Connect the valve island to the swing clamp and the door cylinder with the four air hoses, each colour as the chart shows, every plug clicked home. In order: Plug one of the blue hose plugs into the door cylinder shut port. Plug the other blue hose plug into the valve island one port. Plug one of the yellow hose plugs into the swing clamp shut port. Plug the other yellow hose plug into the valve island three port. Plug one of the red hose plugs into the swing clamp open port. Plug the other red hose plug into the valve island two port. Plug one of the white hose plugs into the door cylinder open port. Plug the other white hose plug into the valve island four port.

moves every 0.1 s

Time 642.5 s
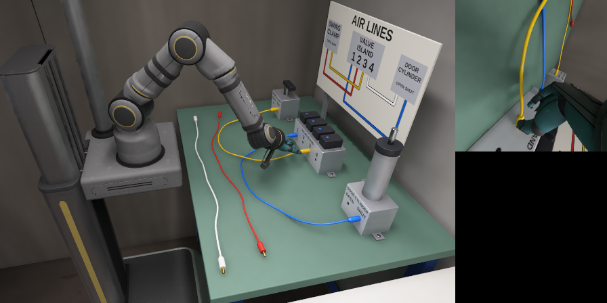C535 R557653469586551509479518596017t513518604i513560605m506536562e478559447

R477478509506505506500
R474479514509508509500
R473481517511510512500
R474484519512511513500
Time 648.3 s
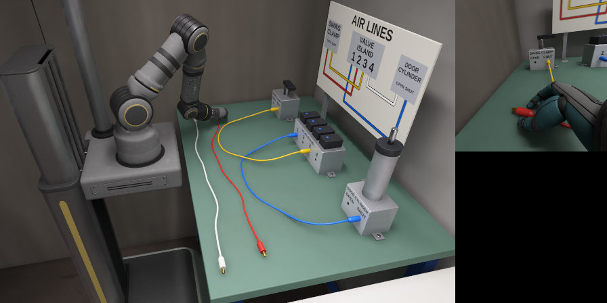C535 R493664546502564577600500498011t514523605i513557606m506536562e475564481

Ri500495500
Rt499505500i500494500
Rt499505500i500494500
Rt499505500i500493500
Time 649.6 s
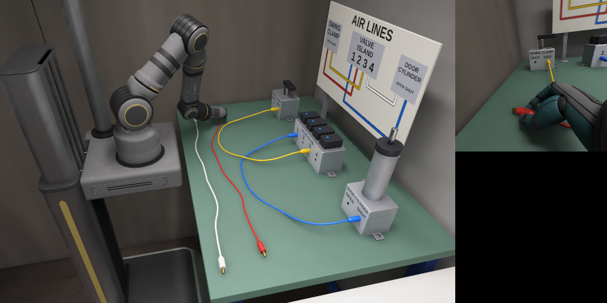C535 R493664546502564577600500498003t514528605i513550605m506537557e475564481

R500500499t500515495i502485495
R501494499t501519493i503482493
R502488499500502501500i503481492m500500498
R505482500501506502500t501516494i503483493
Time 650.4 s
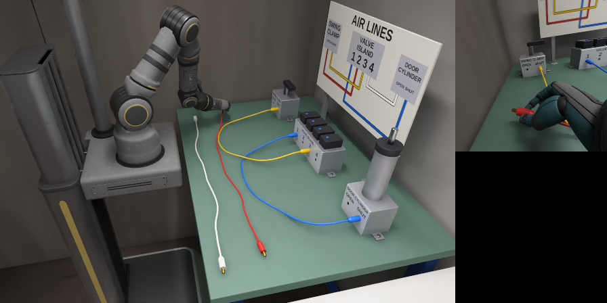C535 R498655547513562578598506479003t513528605i514551606m506538553e469558478

R520487505504520506500
R521490505504521506500
R521493504504521506500
R521495504504521506500e506507505
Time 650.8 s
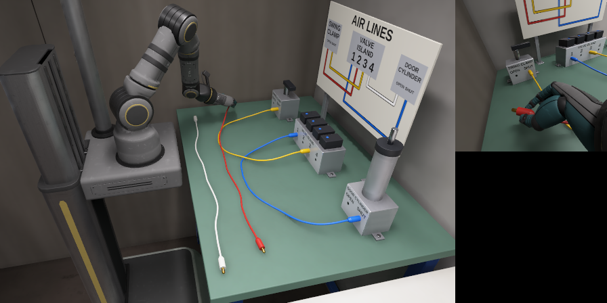C535 R506651549528559576589515456003t514528604i514551606m506538553e468557479

R521497505504521506500
R521498505504521507500
R520499505504521506500
R520499504504520506500
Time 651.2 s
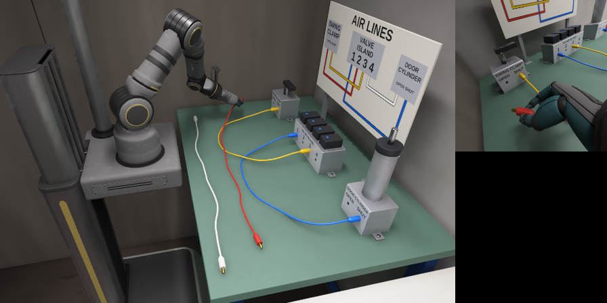C535 R514651551542558570573524436003t514528604i514551606m506538553e471561481

R521500504504520506500
R521500505505521506500
R522501505505521506500
R522502506504521506500
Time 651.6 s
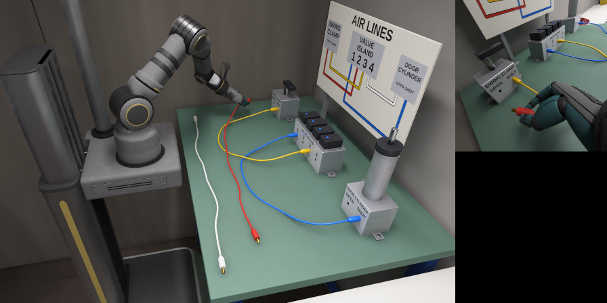C535 R522651553554558560552533421003t514528604i514551606m506538553e474566485

R523503505504520506500
R524504506504520506500
R525505506504519506500
R525506505504516505500
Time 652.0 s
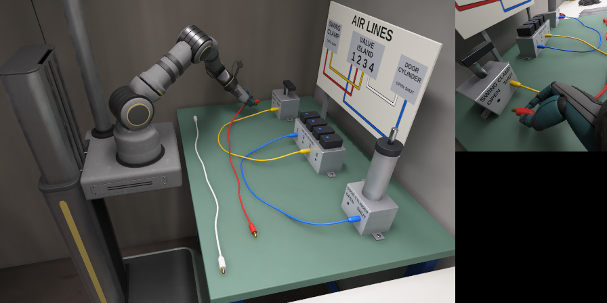C535 R530653555563561549529540413003t514528604i514551606m506538553e477574489

R524506504503513504500
R521506503502508502500
R517505503
R511503502
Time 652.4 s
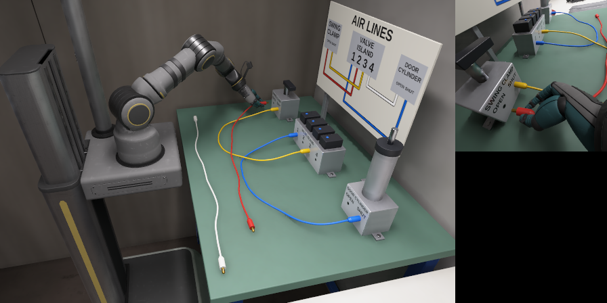C535 R538655556566561544519542411003t514528604i514551606m506538553e479581493

hold
R502500499
hold
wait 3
R500499498t503509498
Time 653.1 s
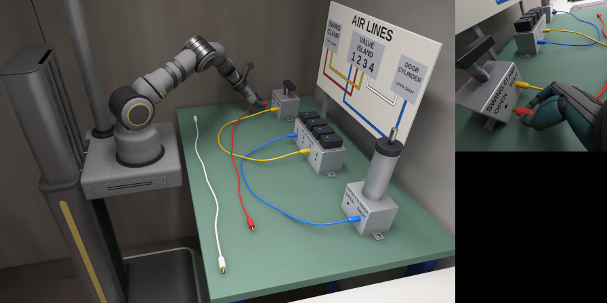C535 R538655556566561544520542412003t514528604i514551606m506538553e480582493

hold
hold
hold
hold
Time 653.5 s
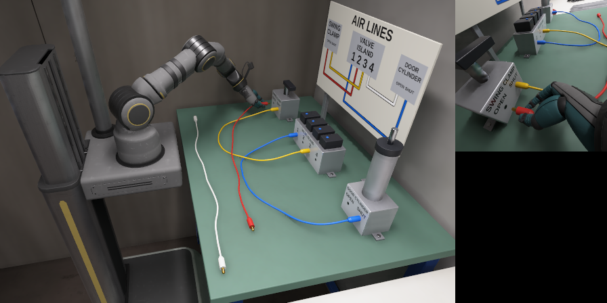C535 R538655556566561544520542412003t515528605i514551606m506538553e480582493

hold
R503499500t500510496i501489496
R506499500t500511496i501488496
R508499501
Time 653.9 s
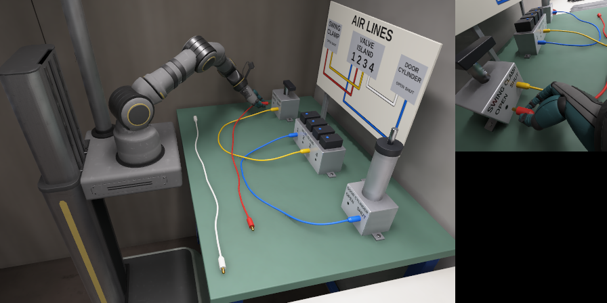C535 R539655556566561544520542412003t515528604i513551606m506538553e480582493

R508500501
R507500501
R507500500
R507499500
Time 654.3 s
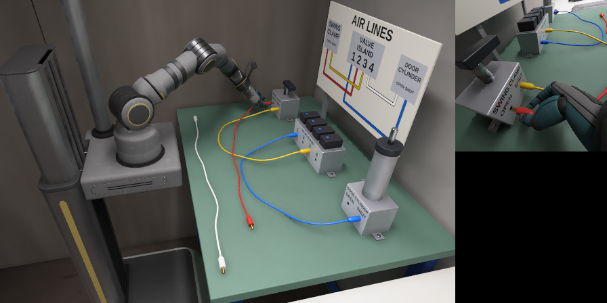C535 R542656557566561544520542412003t515528604i513551606m506538553e480584493

R506499500
R506499501
R505500501
R506500501t500512496i502486495
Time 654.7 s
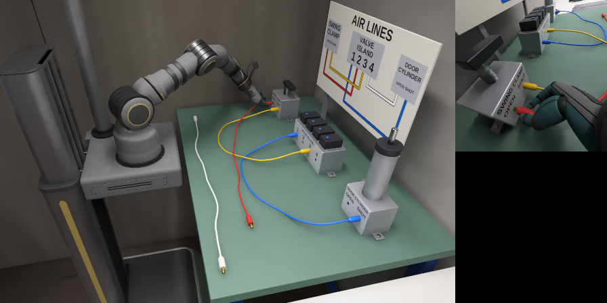C535 R543656558566561544520542412003t514529604i513551606m506538553e480585494

R506499500t501514495i503484494
R506499500t502517494i504482493
Rt503519493i504479491
Rt502521492i503477490
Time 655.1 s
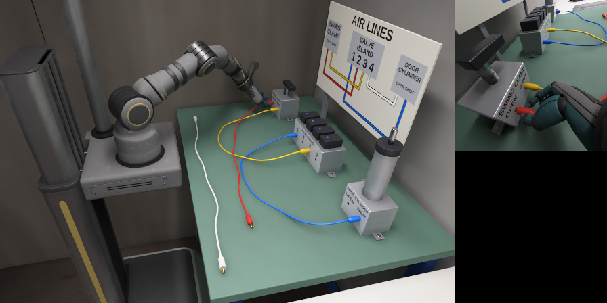C535 R544656558566561544519542411002t514530604i517551606m506538553e481586494

Rt503522490i501474487
Ri504475488
R502499500
R501500499
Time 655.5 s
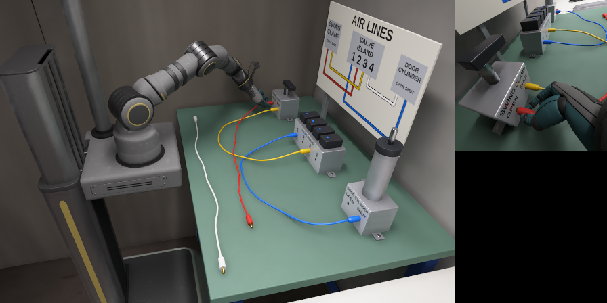C535 R544655558566561544520542412002t513530604i513551606m506538553e481586494

hold
hold
hold
R500499499
hold
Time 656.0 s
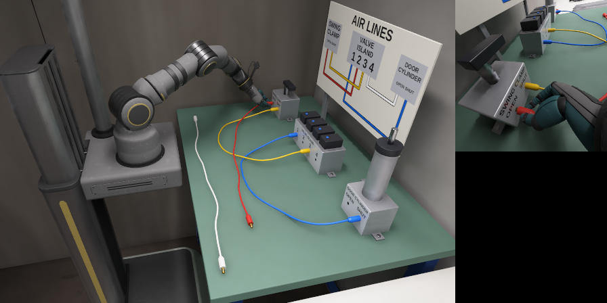C535 R544656558566561544520542412002t514530604i513551606m506538553e481586494

hold
R501500499
Rt502518493i504480491
Rt501507498i502492498
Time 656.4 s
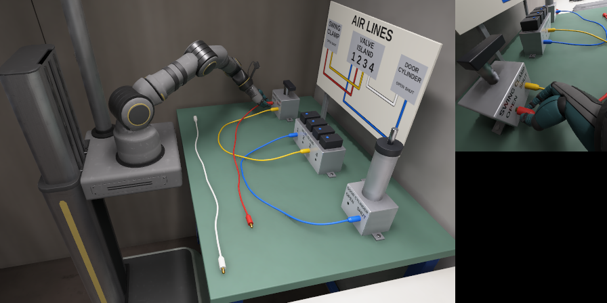C535 R544656558566561544520542412002t514529604i513551606m506538553e481586494

Rt500499500i500501500
Rt500499500i500501500
Rt500498500i499502500
Rt500498500
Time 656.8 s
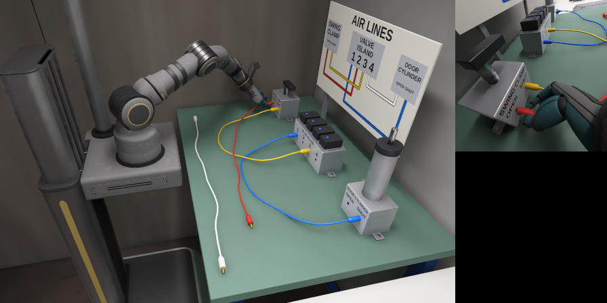C535 R544656558566561544520542412006t514527604i513553606m506538553e481586494

Rt500495500i500504500m500500501
Rt500494500i500505499m500499504
Rt499495500i500504499m500499503
R500499499m499499506
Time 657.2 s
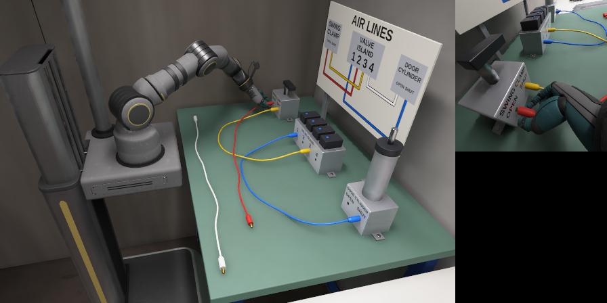C535 R544656558566561544520542412013t513522604i513558605m506537556e481586494

Rm499500505
R498499499500501499500m500500505
R497499499501502497500i500499500m500500504
R494500498501503494500m500500502
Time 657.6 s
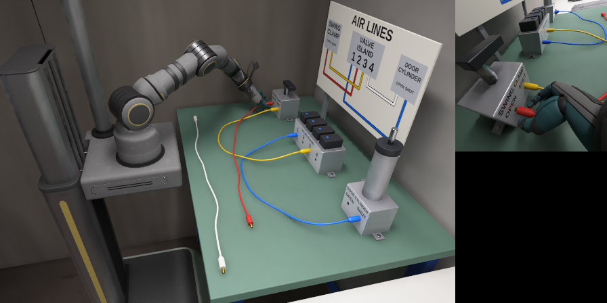C535 R544656558568559543519542411013t513521604i513558605m505536562e480586494

R491501498502504492500
R490501497502505491500
R490500497502505491500
R491500497502504492500
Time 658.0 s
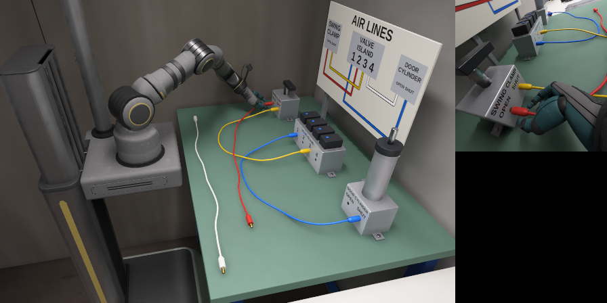C535 R541656557576551541519542411013t513521604i513558605m505536562e478585496

R492501498501503494500
R495501498501502496500
hold
hold
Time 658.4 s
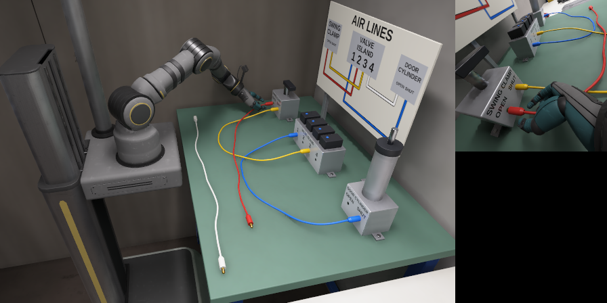C535 R539656557579546539519542411013t513521604i513558605m505536562e477585497

hold
R501499499t500502500i500499500
R502499499
R502499499500500501500t500508498i501492498m500500499
Rt500503500i500496500m500501501
Rt500503500
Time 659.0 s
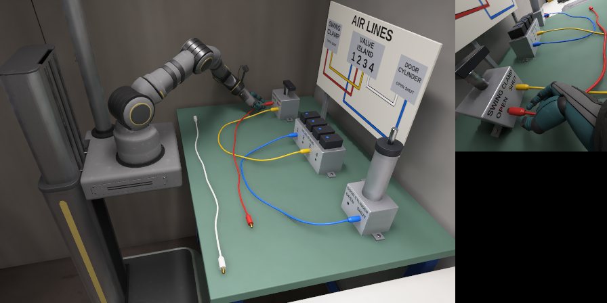C535 R539656556579547539519542411006t513526603i513553604m505536561e477585497

Ri500499501
Rt500502501i500497501
Rt500503500i500496500
Rt500504500i500495500
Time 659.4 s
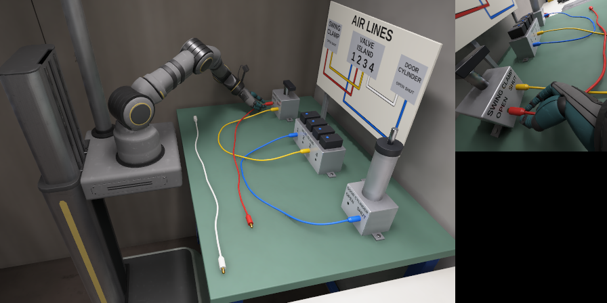C535 R539656557579547539519542411004t513528604i513551606m505537563e477585497

Rt500505500i501494500
Ri501496500
Rt500504500i500500499
Rt500501500i500497499
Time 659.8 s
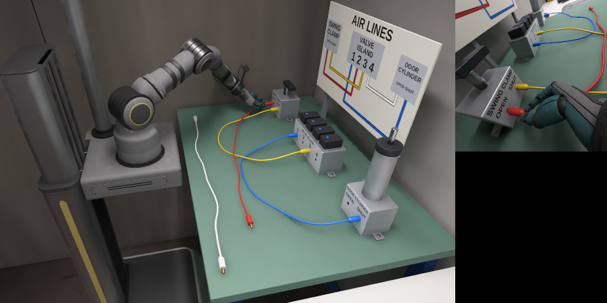C535 R539656557579547539519542411000t513531605i513548606m505537563e477585497

Rt500507498i501490497m500499498
hold
Rm500500497
hold
Rm500500498
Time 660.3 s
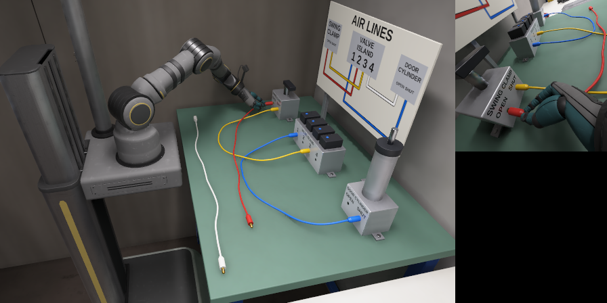C535 R539656556579547539519542411000t513531605i514546606m505537560e477585497

R502498500
hold
R503498500
R504498499
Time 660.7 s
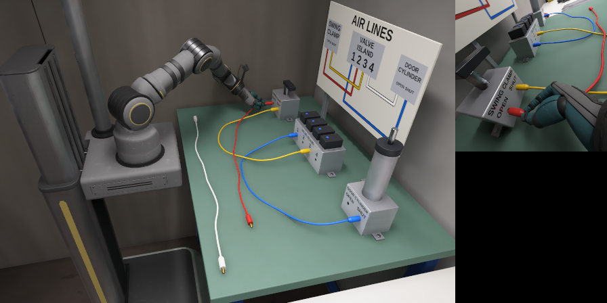C535 R539655557579547539519542411000t513531605i514546606m505536559e477585497

R505499499
R505499499
hold
hold
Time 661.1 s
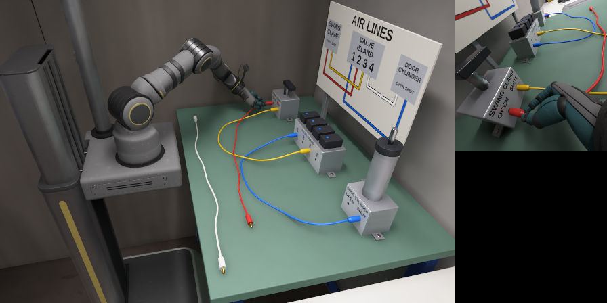C535 R540655557579547539519543411000t512531605i514546606m505536559e477585497

R506499499
R507499499
R509500499
R509500500
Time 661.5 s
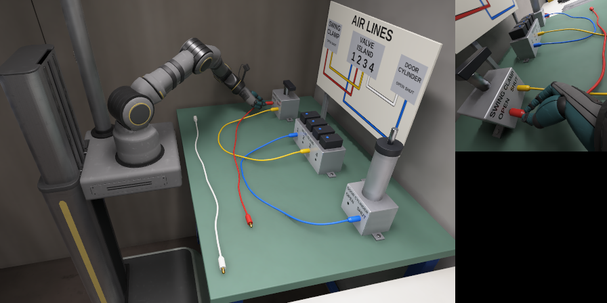C535 R540655556579547539519543411000t511532604i514546606m505536559e477585497

R510500500
R510499500m500500501
R510499500
R510500500
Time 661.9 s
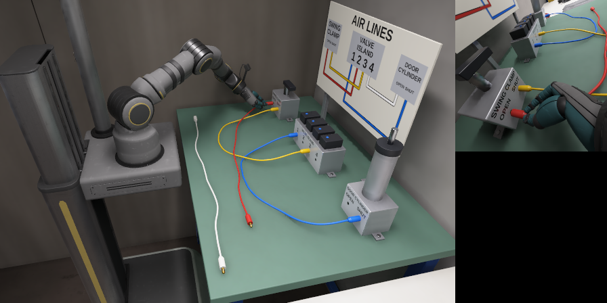C535 R541655556579548539519542411000t508532604i514546606m505536560e478585497

hold
R509500500500500499500
hold
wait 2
R509500500
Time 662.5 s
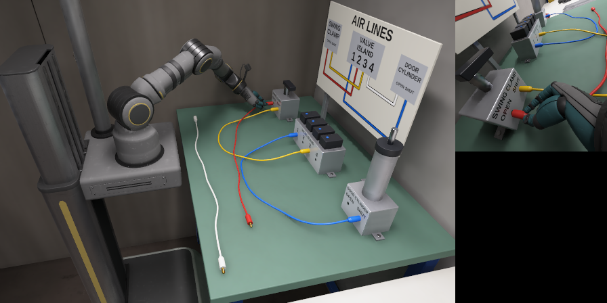C535 R541655556579547539519542411000t508531604i514546606m505536560e478586497

R510500500
R510500501
hold
hold
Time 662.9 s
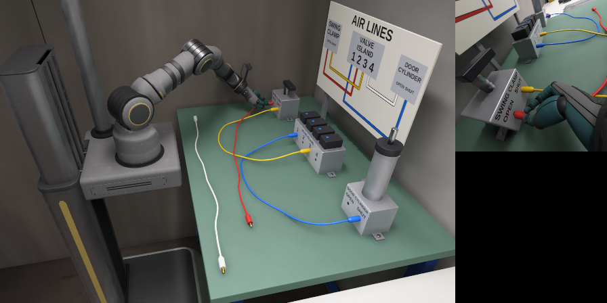C535 R543654557579547539519542411000t509531604i514545605m505536560e478586497

hold
R502503500
R496504500t500505498i501494498
Rt499501500i500498500
